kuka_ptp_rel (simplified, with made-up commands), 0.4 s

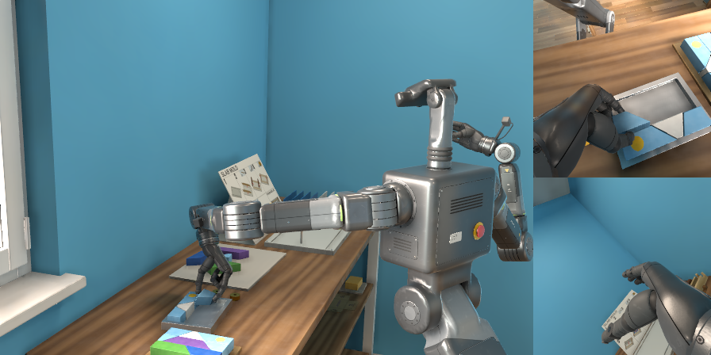R joints -1 42 75 135 -85 63 -106, 283 -399 460, 63 77 8, 73 -62 29, 96, tips 15 -12 123, 21 106 124, 4 106 125, -13 107 122, -28 104 102. L joints 82 57 -94 75 94 -106 -113, 402 464 44, -4 51 -86, 76 58 31, 22, tips 15 -22 124, 14 -72 126, 7 -45 63, -10 -43 56, -22 -42 51. Torso joints 299. Base. Camera -971 1384 736, 76 -62 -21, -63 -78 2

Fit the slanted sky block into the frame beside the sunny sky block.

L: PTP_REL {A1 0.10, A2 -0.33, A3 0.08, A4 -0.71, A5 -0.08, A6 -0.20, A7 -0.38}
L: GRIP(27.6)
L: SET_thumb({thumb_x 0.2, thumb_y 2.6, thumb_z 0.0})
L: SET_index({index_x 0.6, index_y -6.8, index_z -0.5})
L: SET_middle({middle_x 0.0, middle_y 1.1, middle_z 5.0})
L: SET_ring({ring_x 0.1, ring_y 0.7, ring_z 3.8})
L: SET_little({little_x 0.2, little_y 1.6, little_z 2.4})
